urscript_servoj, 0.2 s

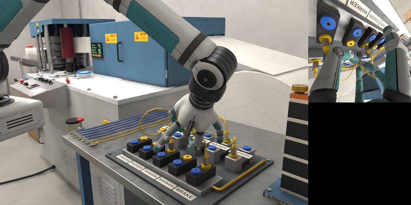R joints 75 44 86 33 74 -137, 323 -481 918, 43 44 -79, 55 57 61, 20, tips 0 -17 133, 89 -29 145, 12 15 133, -12 14 133, -89 -29 145. Torso joints 654. Base. Camera -288 -756 1189, 82 50 -26, 51 -86 -3
servoj([1.3119, 0.7704, 1.4955, 0.5754, 1.2998, -2.3898])
rq_move(223)
set_thumb([0.000, -0.017, 0.133])
set_index([0.089, -0.029, 0.145])
set_middle([0.012, 0.015, 0.133])
set_ring([-0.012, 0.014, 0.133])
set_little([-0.089, -0.029, 0.145])
set_torso([0.654])
set_base([0.000, 0.000, 0.0000])

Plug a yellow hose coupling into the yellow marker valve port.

servoj([1.3115, 0.8168, 1.4933, 0.5832, 1.2624, -2.4152])
rq_move(247)
set_thumb([0.000, -0.013, 0.130])
set_middle([0.004, 0.010, 0.129])
set_ring([-0.004, 0.011, 0.128])
